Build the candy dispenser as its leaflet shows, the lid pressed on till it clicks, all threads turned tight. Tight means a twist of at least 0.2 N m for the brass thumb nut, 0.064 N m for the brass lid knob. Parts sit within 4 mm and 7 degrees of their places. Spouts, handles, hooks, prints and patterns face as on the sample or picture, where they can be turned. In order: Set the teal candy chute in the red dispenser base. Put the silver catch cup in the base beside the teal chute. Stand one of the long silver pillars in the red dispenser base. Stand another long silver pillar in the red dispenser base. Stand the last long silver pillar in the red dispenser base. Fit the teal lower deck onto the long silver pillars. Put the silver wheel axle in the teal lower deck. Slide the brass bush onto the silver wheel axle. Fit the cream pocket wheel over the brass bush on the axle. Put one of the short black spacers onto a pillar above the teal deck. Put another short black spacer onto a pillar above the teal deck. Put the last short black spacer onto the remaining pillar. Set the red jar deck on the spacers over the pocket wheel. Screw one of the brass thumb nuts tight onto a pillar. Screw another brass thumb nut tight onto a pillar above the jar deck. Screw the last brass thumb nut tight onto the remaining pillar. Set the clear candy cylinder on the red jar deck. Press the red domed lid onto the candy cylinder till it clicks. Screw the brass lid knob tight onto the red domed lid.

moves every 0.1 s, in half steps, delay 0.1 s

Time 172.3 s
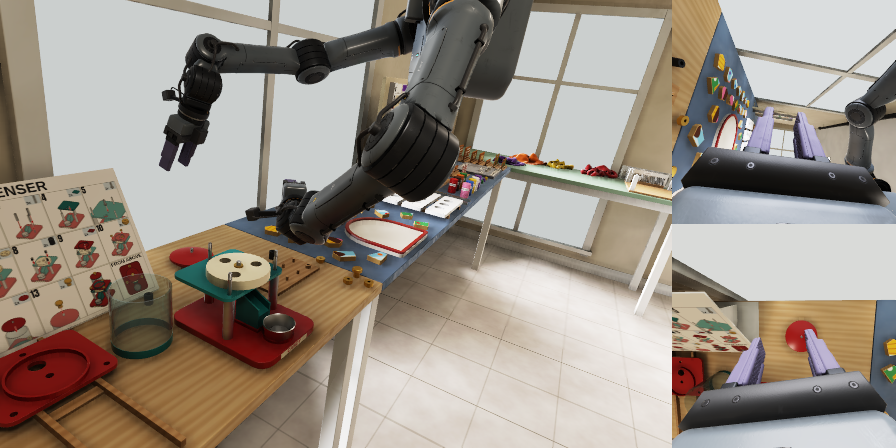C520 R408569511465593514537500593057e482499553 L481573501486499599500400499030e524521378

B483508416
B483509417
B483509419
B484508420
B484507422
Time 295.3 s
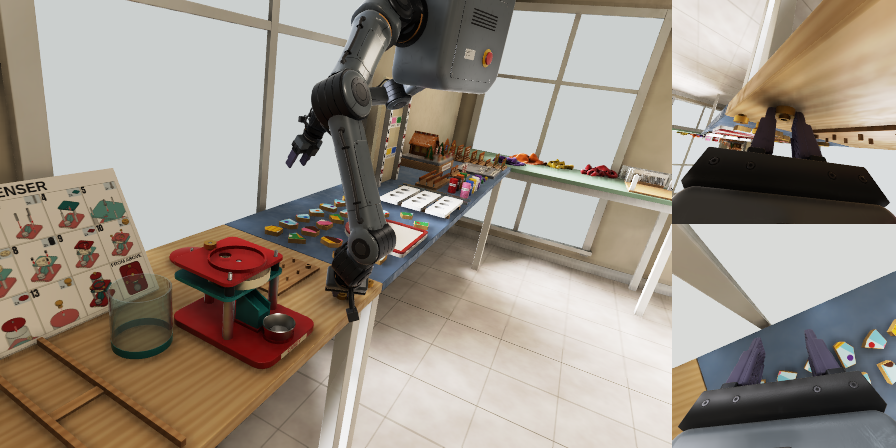C520 R473589638463584541570496571057e558517659 L520633487500570571400500500025e504514464

L494486499491492492500
L493490500486488488500
L491496502479484483500
L490500503474482479500
L488500501471480479500
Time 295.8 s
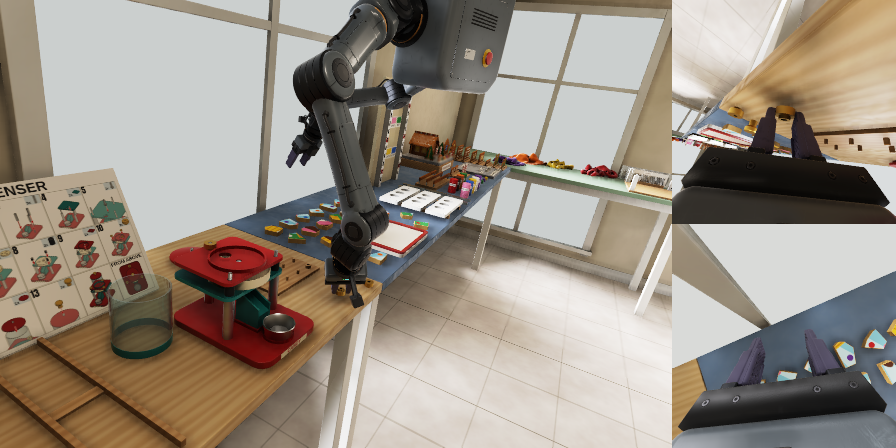C520 R473589638463584541570496571057e558517659 L519631488501580561401510488025e495507463

L488500501471480479500
L490500500474480479500
L488500501474480479500
L491500502473478478500
L491500502473478478500
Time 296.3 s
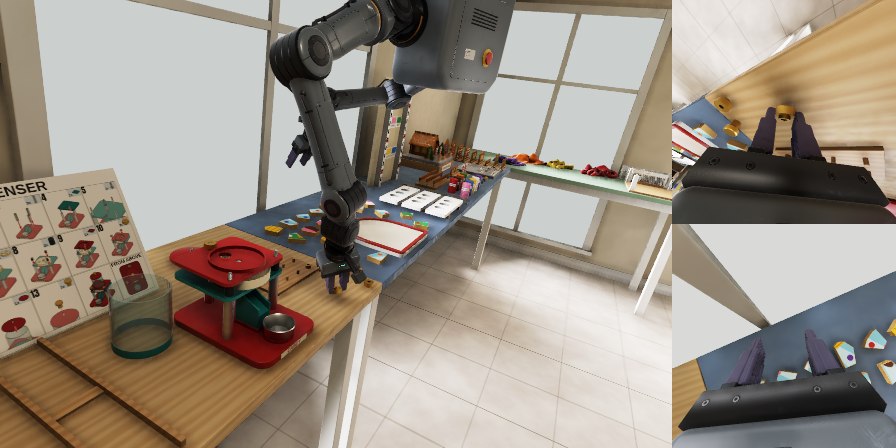C520 R473589638463584541570496571057e558517659 L516631488508592539409523465025e483498464

L493500500473480478500
L490498503473480478500
L490498503473480478500
L491498502473480481500
L493498500473480481500
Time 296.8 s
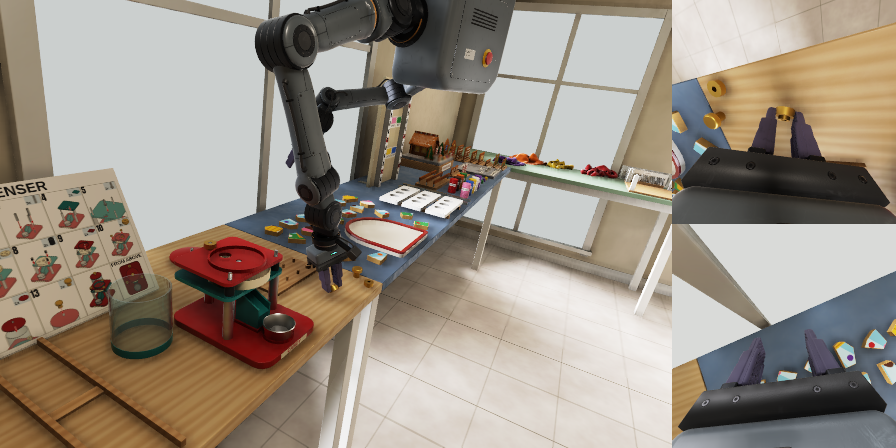C520 R473589638463584541570496571057e558517659 L513631489522596517424528441024e475493467

L493496500473480478500
L492496503473478478500
L492496503473478478500
L495496504473480478500
L492494503473480478500
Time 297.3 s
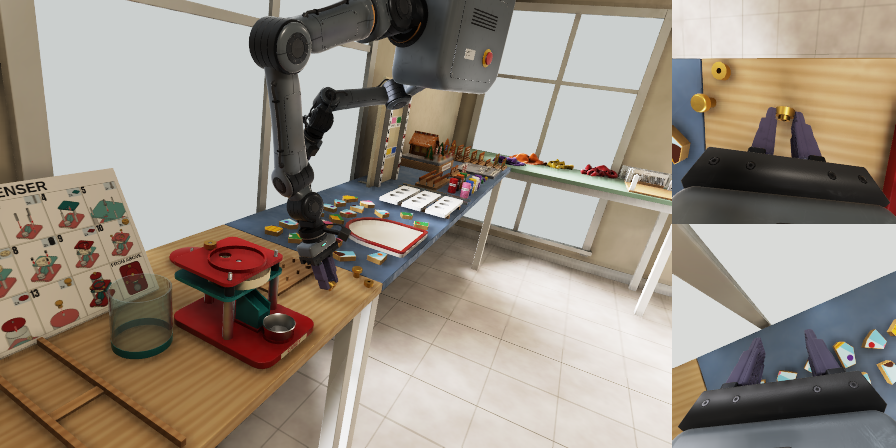C520 R473589638463584541570496571057e558517658 L511630489539592499443523421024e472493471

L494494502473480478500e491528522
L494494502471480479500
L494494505471480479500
L494494505474480479500
L494496505478484481500
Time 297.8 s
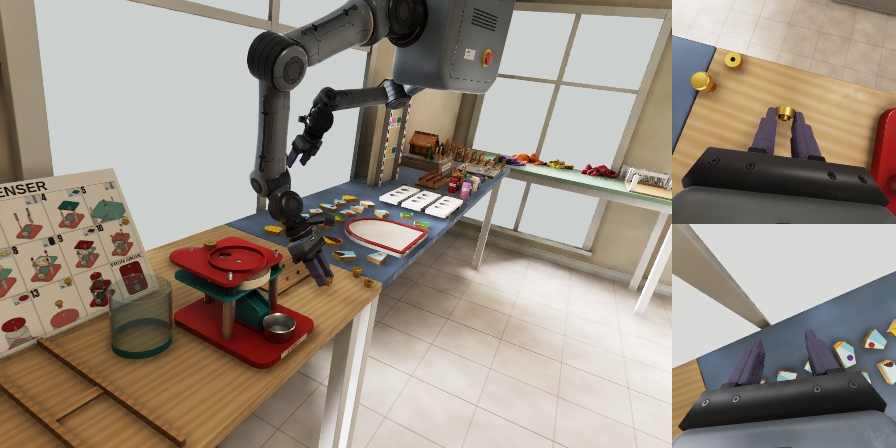C520 R473589638463584541570496571057e558517659 L509628490558580486464510407024e470501476

L496496505482486486500
L498496504487490490500
L499498498492494493500
L500500500
hold
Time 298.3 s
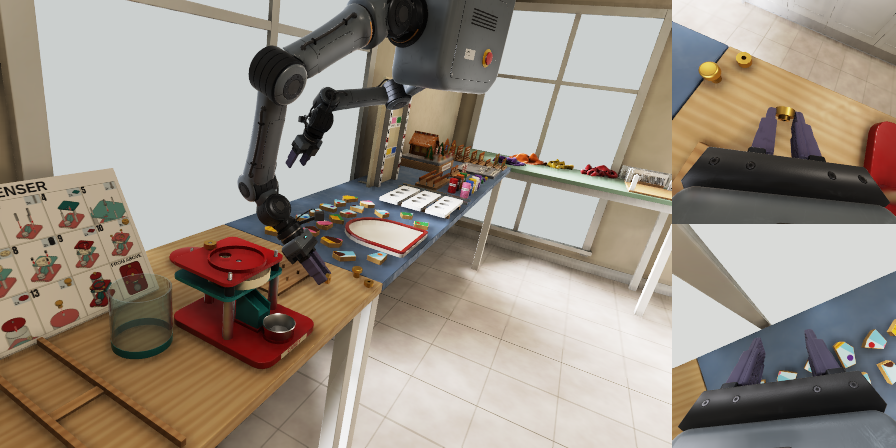C520 R473589638463584541570496571057e558517658 L509628491568571482474501403024e470508481

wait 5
L500502500
L500506500
L500510500
L500510500
L500510500
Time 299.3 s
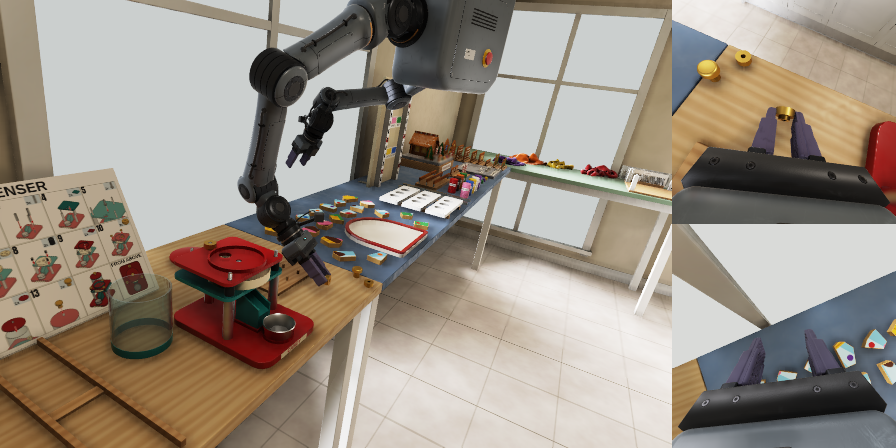C520 R473589638463584541570496571057e558517658 L509629491568571482474501403024e471509481

L500510500
L500510500
L500510500497500500500
L498512501
L498512501
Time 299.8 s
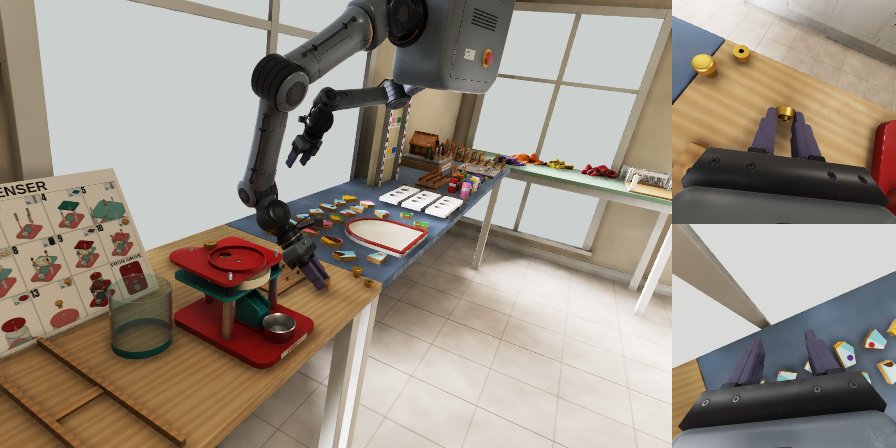C520 R473589638463584541570496571057e558517658 L509632491568571482474500403024e472512483

L500508500
L500506500
L500508500
L500508500
L500500500
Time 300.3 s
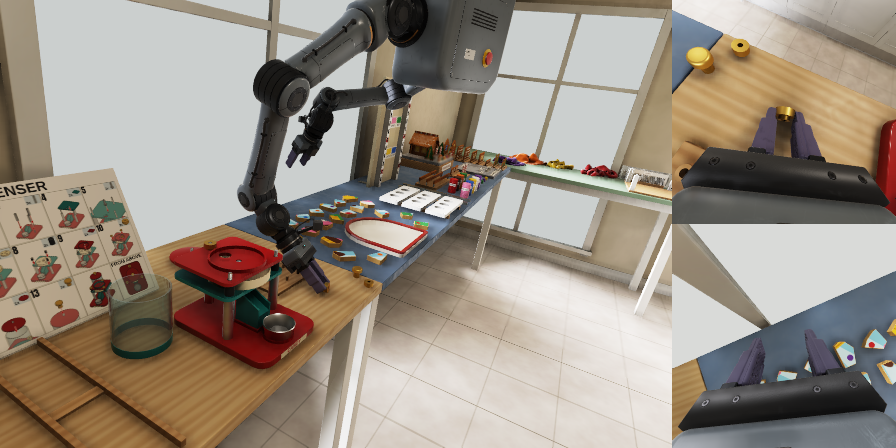C520 R473589638463584541570496571057e558517658 L509634491568571481474500403024e472514485

hold
hold
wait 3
L500500500500500500520
hold
hold
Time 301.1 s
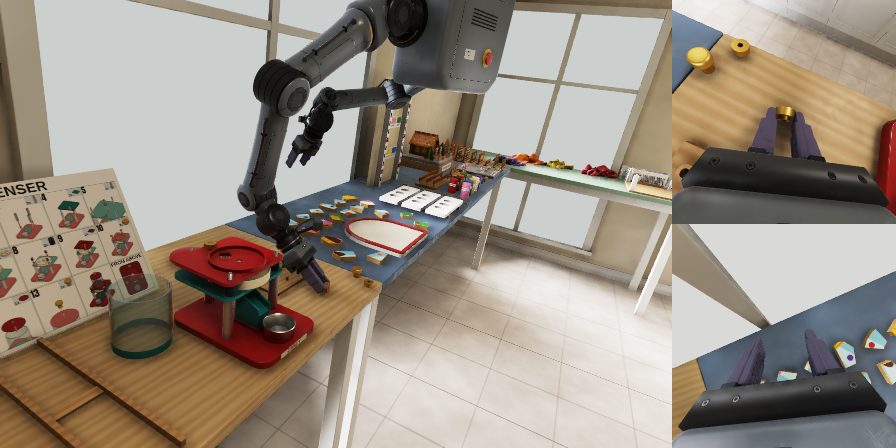C520 R473589638463584541570496571057e558517659 L509634491568571481474500403024e472514484

hold
L500500500
hold
L500498500
L500490500
L500480500
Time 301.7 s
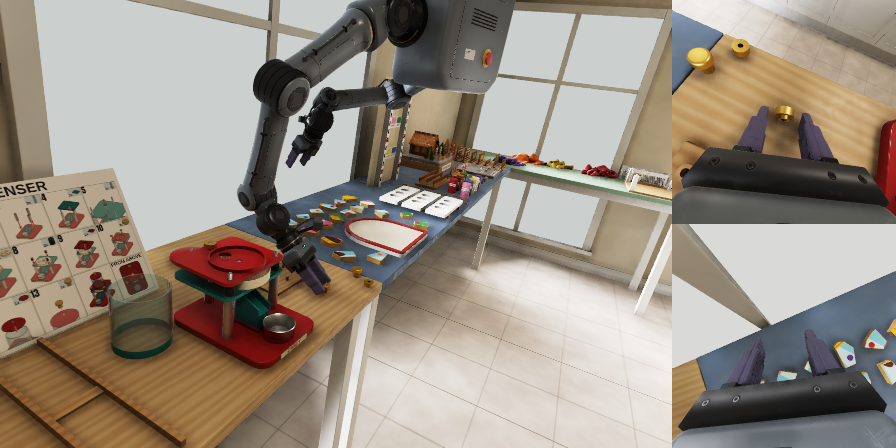C520 R473589638463584541570496571057e558517659 L509634491568571481474500403044e472514484

L500464500
L500452500
L500458497
L502472499
L501486502
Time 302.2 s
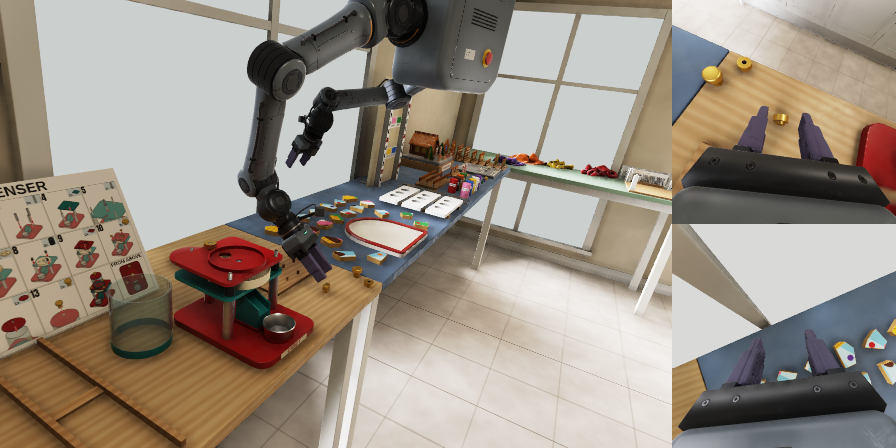C520 R473589638463584541570496571057e558517659 L509624491568571481474500404044e470505480

hold
hold
hold
hold
L500492500
L500482500
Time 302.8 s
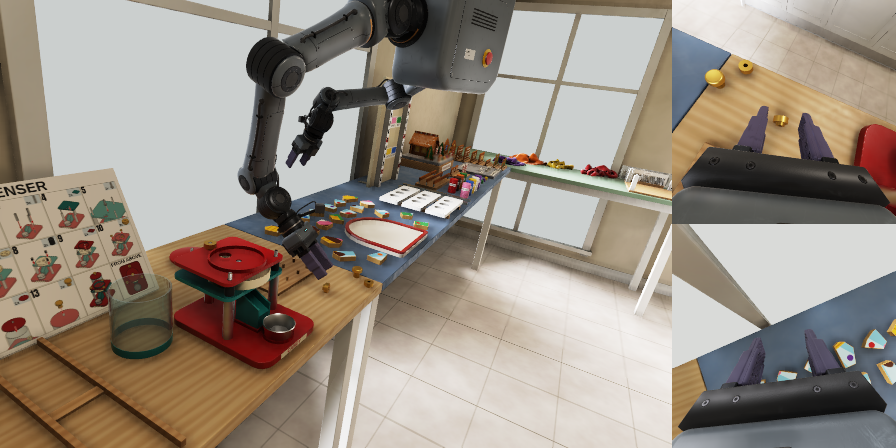C520 R473589638463584541570496571057e558517659 L509623491568571481474500403044e469504479

L500466500
L500456500
L499464498
L500476500
L501488502
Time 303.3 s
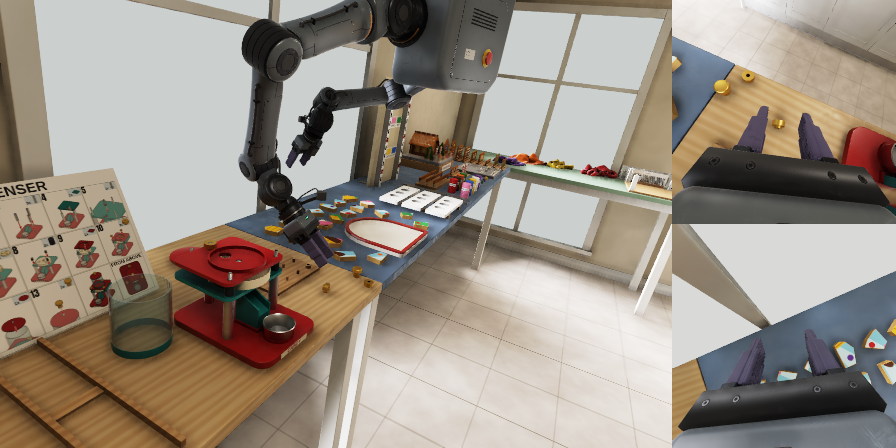C520 R473589638463584541570496571057e558517659 L508614491568571481474500403044e467496476

hold
hold
B500500501
B500500510
B500500527
B500500544
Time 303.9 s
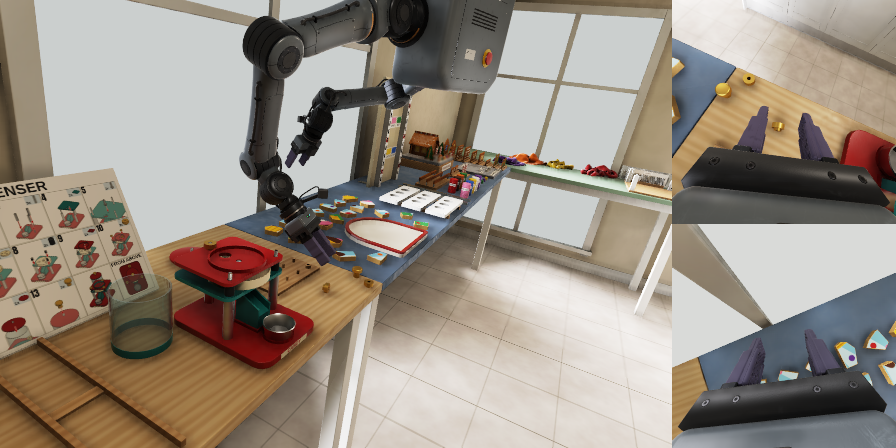C520 R471589636462584540569496573057e557517658 L510613490568571483476500403044e468495475

B500500555
B500500559
B500500557
B500500547
B500500531
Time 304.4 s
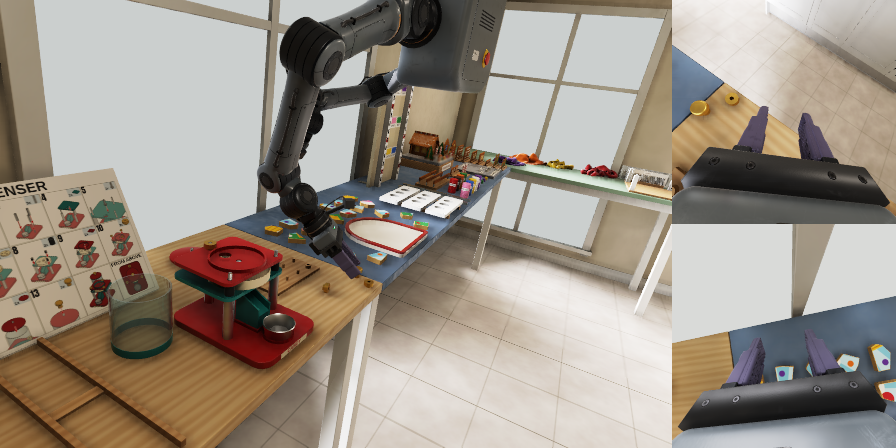C520 R459589612455584531552496585057e540517653 L528613478570571497496500400044e488495455

B500501513
hold
hold
hold
hold
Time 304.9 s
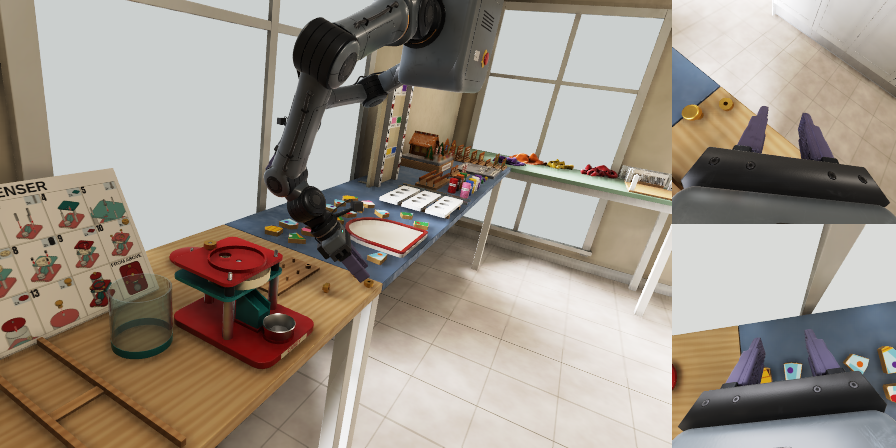C520 R458589608454584530549496587057e535517650 L531613476570571500500500400044e494495450

hold
L498502501501500504500
L497502502502502509500
L495504504503502513500
L490508507503504520500
L486510508505506529500
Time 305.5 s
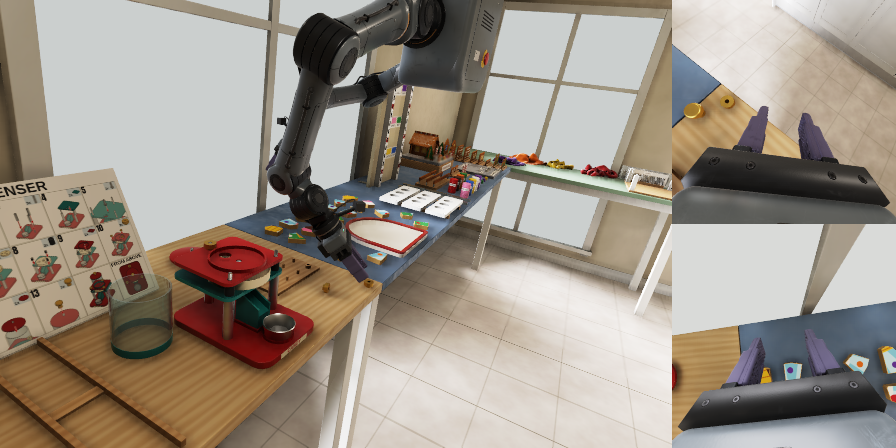C520 R458589608454584530549496587057e535517650 L530613476566575500499501400044e494493449

L484512509505506534500
L484512509506506538500
L484512512508506540500
L483512513506506538500
L481512512506506538500
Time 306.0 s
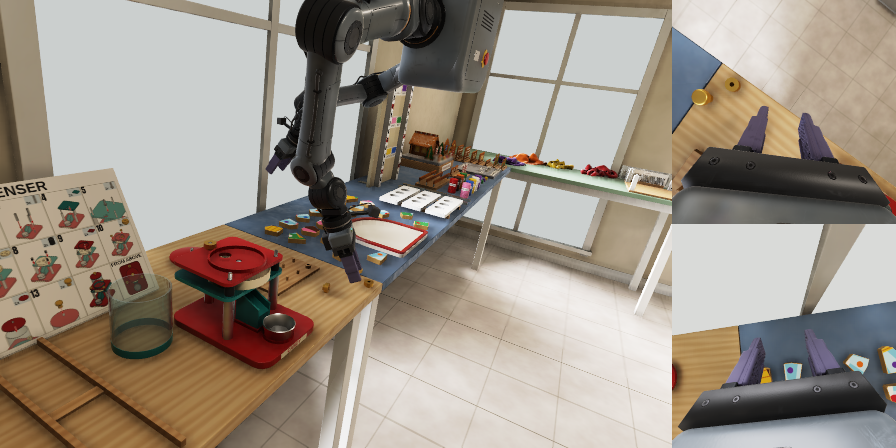C520 R458589608454584530549496587057e535517650 L526617479539592502492505400044e495484446

L481510512508506540500
L481508512508506540500
L481508515508506540500
L481510515508506540500
L483508513505508539500
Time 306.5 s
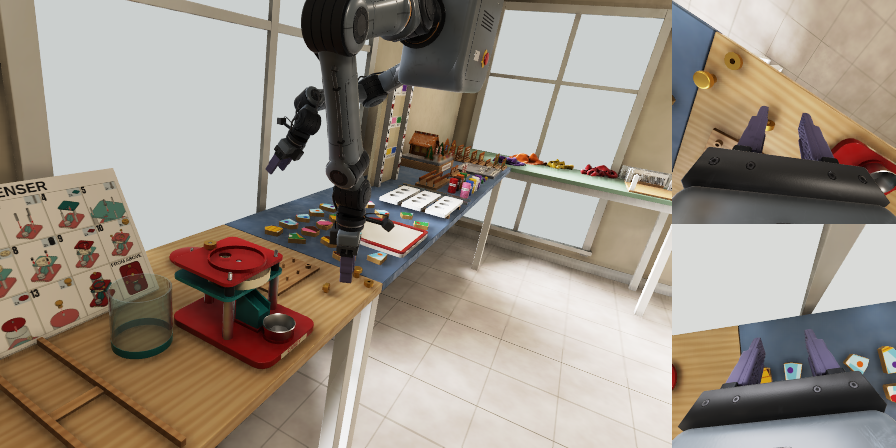C520 R458589608454584530549496587057e535517650 L521619483504600507484507402044e498483445

L483508513505508539500
L481508515508506540500
L483506513508506540500
L481504515506508541500
L483504513506508541500
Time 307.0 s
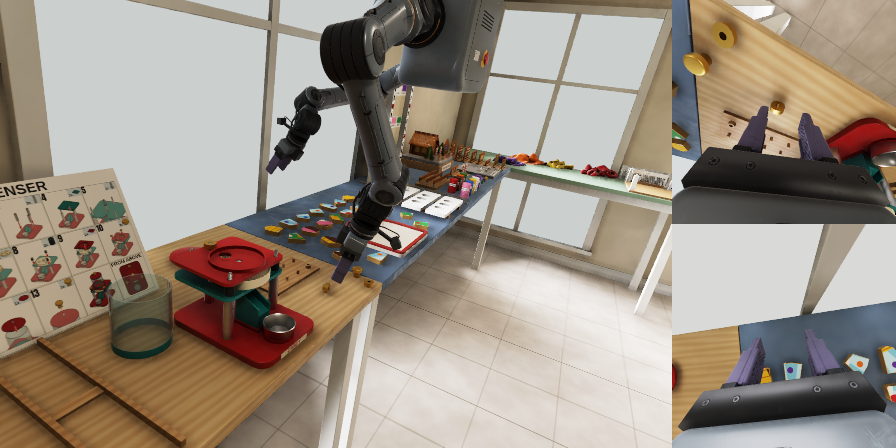C520 R458589608454584530549496587057e535517650 L516621486469594513476506403044e507494444

L484504515508506540500
L484504515506506538500
L485502514504506532500
L490500510505504526500
L492500506503504518500
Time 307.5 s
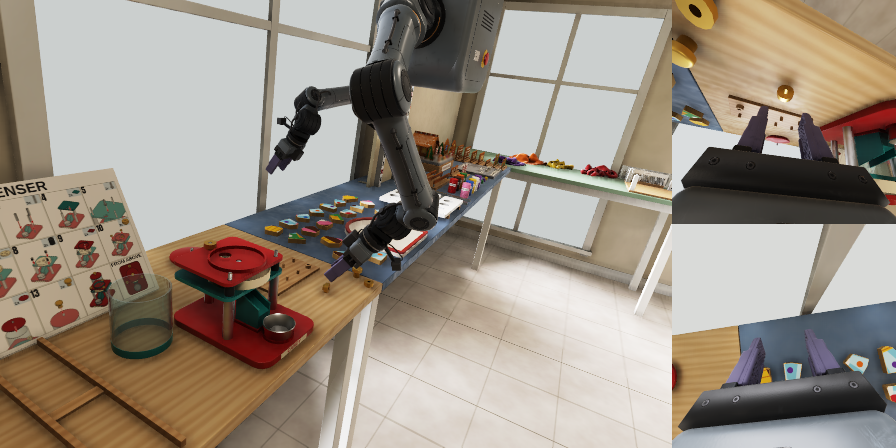C520 R458589608454584530549496587057e535517650 L511622490440577521469501405044e521508446

L496502505501502512500
hold
L500500503501500502500
hold
hold
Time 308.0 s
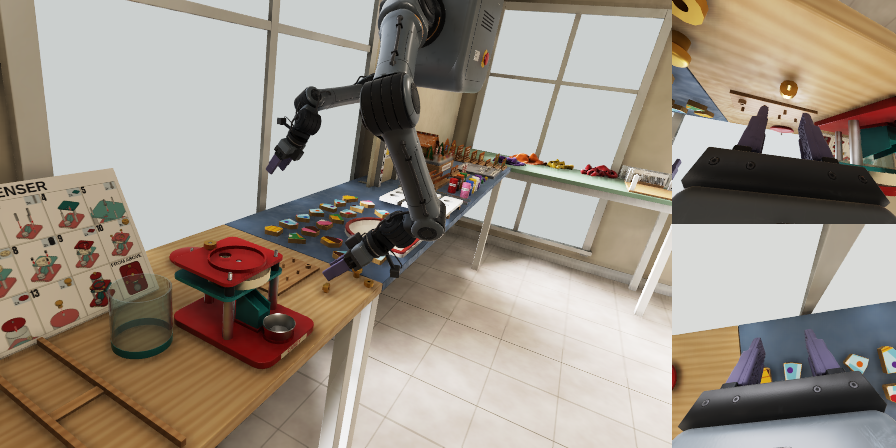C520 R458589608454584530549496587057e535517650 L510622491433571523467500406044e526512448

hold
L500506500500498500500
L499512498500494500500
L500524500500490500500
L502534499499490498500
L502540499499492498500
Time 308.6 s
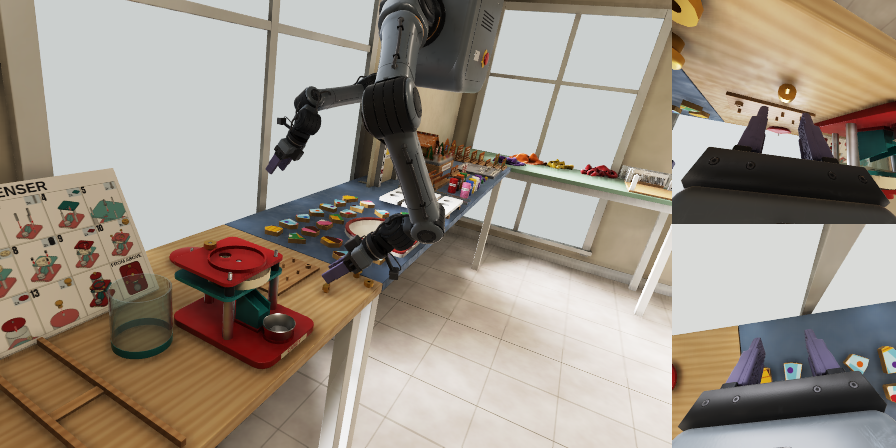C520 R458589608454584530549496587057e535517650 L510625491432570520471500404044e528515449

L499538498500496500500e507526520
L500530500
L500518500
L502508499
hold
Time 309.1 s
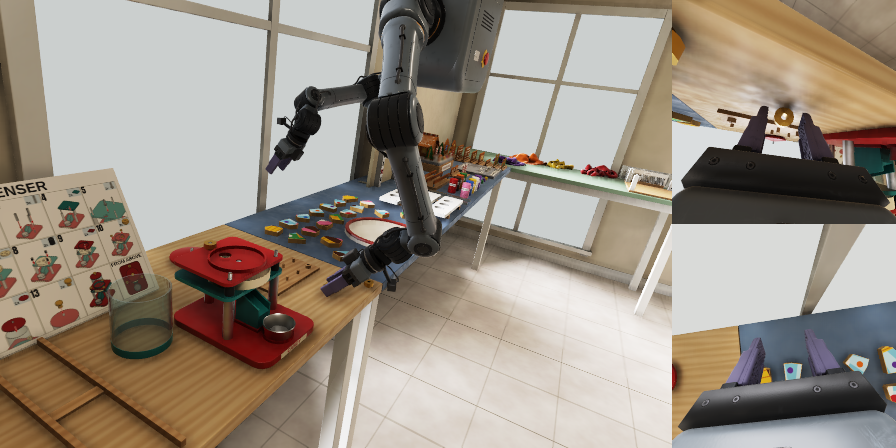C520 R458589608454584530549496587057e535517650 L510633490432571518474500403044e530521453

L500500500
L500500500500500500470
hold
hold
hold
hold
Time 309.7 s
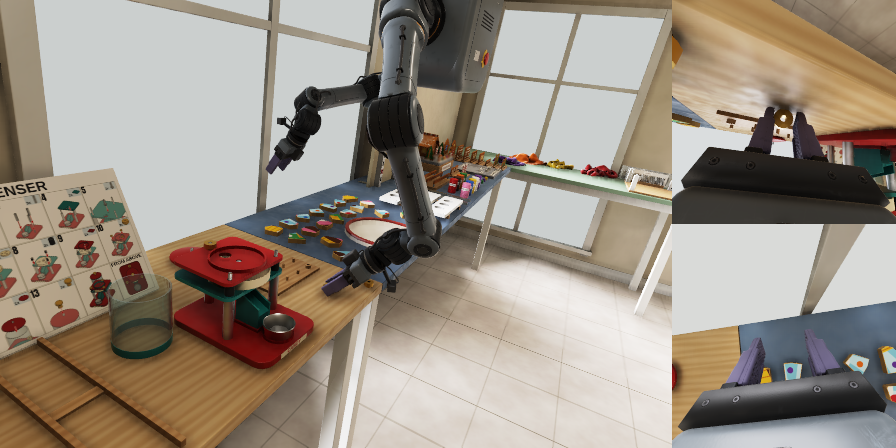C520 R458589608454584530549496587057e535517650 L510634490432571518474500403024e531521454

hold
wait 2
L500494500500500497500
L500488500500500493500
L499488498497498487500
L500492500497498480500
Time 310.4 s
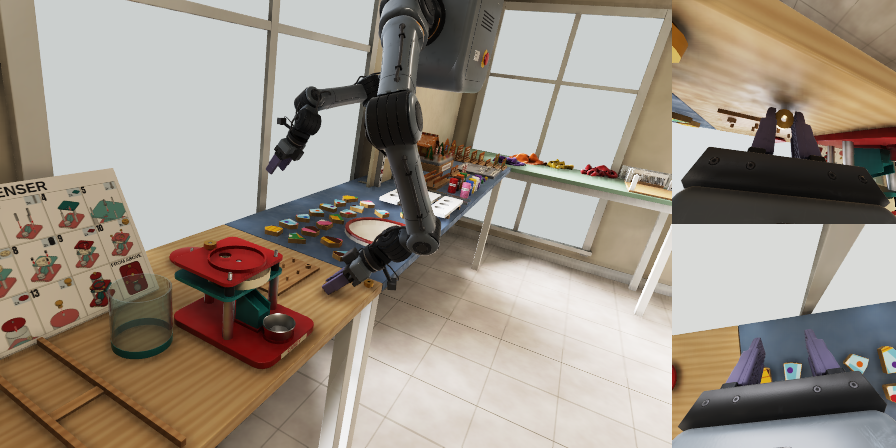C520 R458589608454584530549496587057e535517650 L510632490433573518475500403024e529519452

L498496501497496470500
L497498500498496464500
L497500500496496462500
L498502501495494461500
L500500500494494459500
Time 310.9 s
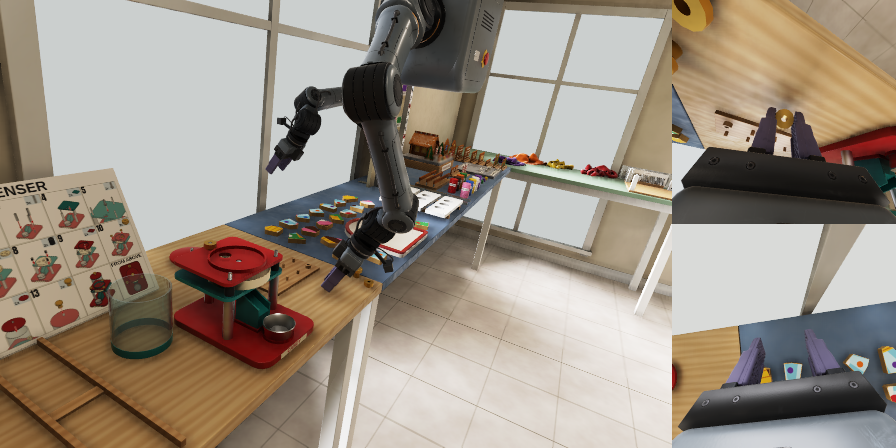C520 R458589608454584530549496587057e535517650 L510631490456589513478504402024e515507447

L500498500494496459500
L500500500495496461500
L500500500497494460500
L500498500496494458500
L499496498494496459500
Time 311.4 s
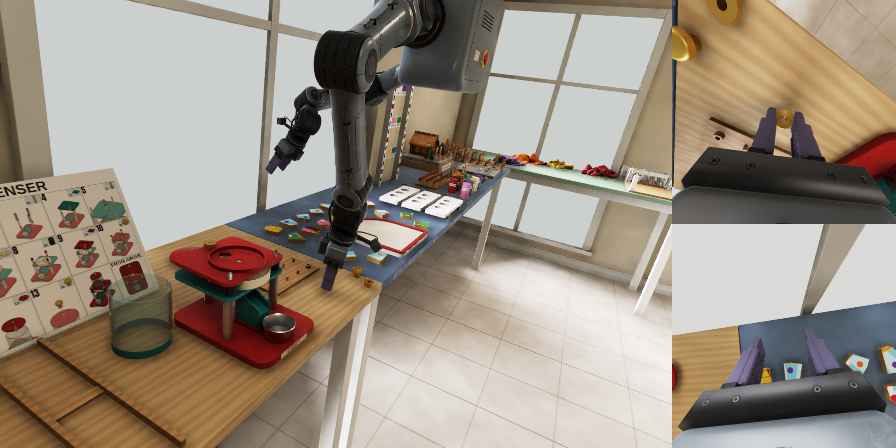C520 R458589608454584530549496587057e535517650 L510631491490599507485506401024e503497447

L500496500494496459500
L502496499494494459500
L500496500495494461500
L500496503495494461500
L500494503494494459500
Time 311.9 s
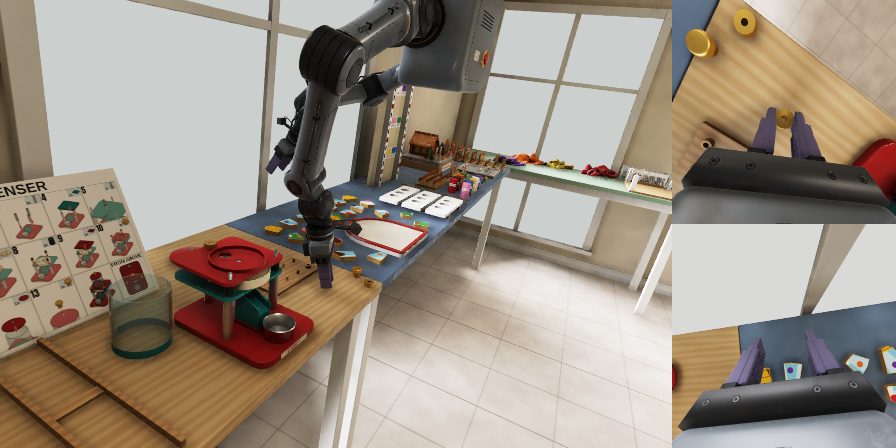C520 R458589608454584530549496587057e535517650 L510630490527596502491505401024e497498450

L500492503494494459500
L500492503495494461500
L500492503496496462500
L500492503496496468500
L500494503496498475500
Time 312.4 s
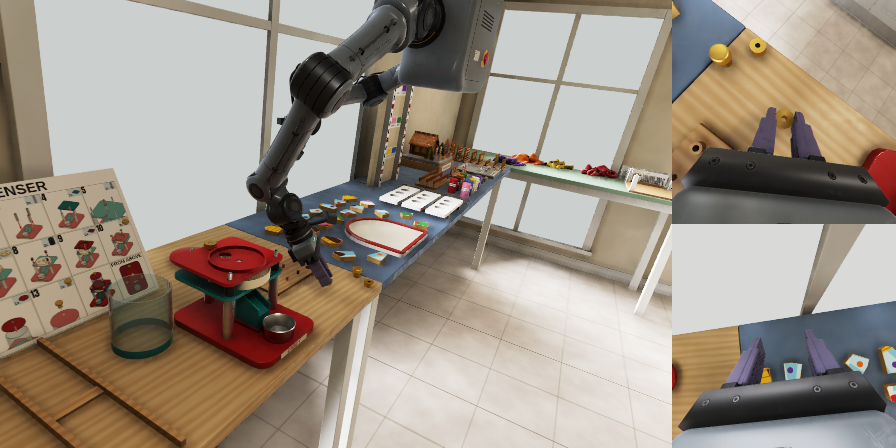C520 R458589608454584530549496587057e535517650 L510628491560580500498502400024e493510460

L500496500497498482500e481520532
L500498500499498488500
L497498500
hold
hold
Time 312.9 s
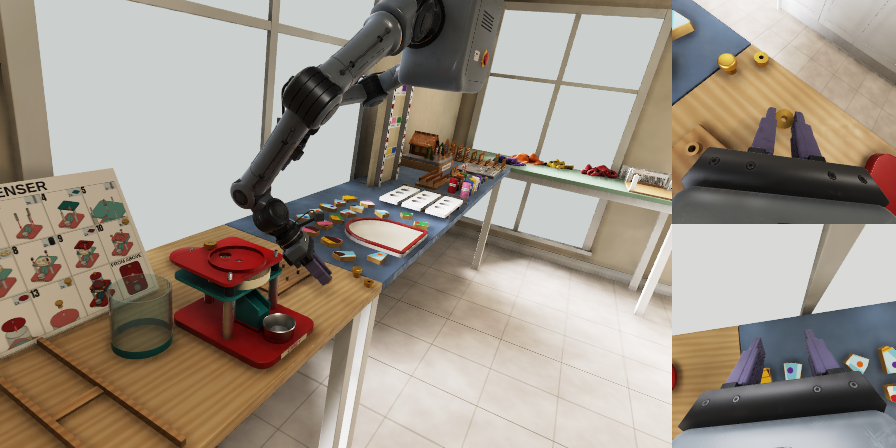C520 R458589608454584530549496587057e535517650 L510627491571570500500500400024e490516467

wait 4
L502502499
L502506499
L500510500
L498512501
L500510500
